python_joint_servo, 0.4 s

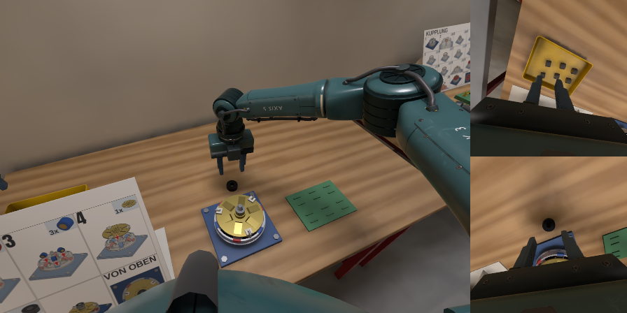R joints 89 13 -110 70 -84 71 -128, 530 -58 92, -1 0 -100, 7 -100 0, 50. L joints 102 68 -113 78 97 -78 34, 479 492 167, 2 0 -100, 44 -90 0, 26. Torso joints 486. Base. Head -8 45. Camera 110 -11 566, 70 -10 -71, -14 -99 0
right.servo_j([1.547, 0.232, -1.916, 1.223, -1.466, 1.239, -2.235])
right.gripper.move(0.050)
left.servo_j([1.776, 1.193, -1.976, 1.355, 1.684, -1.364, 0.590])
left.gripper.move(0.026)
torso.move(0.486)
base.move(0.000, 0.000, 0.000)
head.move(-0.136, 0.789)

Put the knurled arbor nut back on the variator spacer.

right.servo_j([1.473, 0.206, -1.940, 1.165, -1.509, 1.175, -2.247])
